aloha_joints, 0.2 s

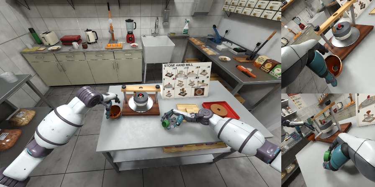R joints 30 56 -47 96 130 -46 -19, 514 -174 29, -44 77 -47, 87 49 -1, 28, tips 21 26 153, 22 93 154, 9 55 79. L joints 27 40 -24 123 33 -80 23, 586 198 105, 0 0 -100, -96 30 0, 119, tips 22 12 152, 34 -127 155, 9 -128 155. Torso joints 555. Base. Head 1 44. Camera 129 1 689, 72 1 -69, 1 -100 0
[0.469, 0.703, -0.420, 2.143, 0.582, -1.390, 0.401, 1.00, 0.022, 0.012, 0.152, 0.034, -0.127, 0.155, 0.009, -0.128, 0.155, 0.530, 0.984, -0.818, 1.670, 2.263, -0.807, -0.331, 0.24, 0.021, 0.026, 0.153, 0.022, 0.093, 0.154, 0.009, 0.055, 0.079, 0.555, 0.000, 0.000, 0.000, 0.009, 0.767]

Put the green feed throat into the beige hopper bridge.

[0.469, 0.702, -0.421, 2.143, 0.582, -1.390, 0.401, 1.00, 0.022, 0.012, 0.152, 0.034, -0.128, 0.155, 0.009, -0.128, 0.155, 0.536, 0.990, -0.808, 1.660, 2.272, -0.826, -0.331, 0.35, 0.022, 0.016, 0.153, 0.022, 0.101, 0.154, 0.009, 0.053, 0.088, 0.555, 0.000, 0.000, 0.000, 0.009, 0.766]
